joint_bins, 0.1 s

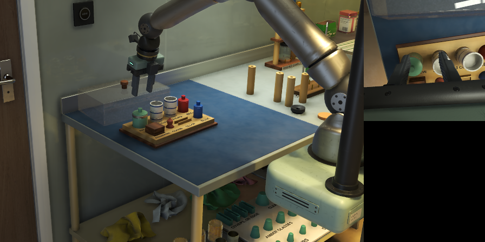R joints -11 43 4 79 -8 47 21, 680 143 131, 20 -1 -98, -4 -100 0, 48. Torso joints 474. Camera -627 1219 738, 66 -64 -39, -68 -73 3

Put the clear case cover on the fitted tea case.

129 135 126 115 127 127 128 111 128
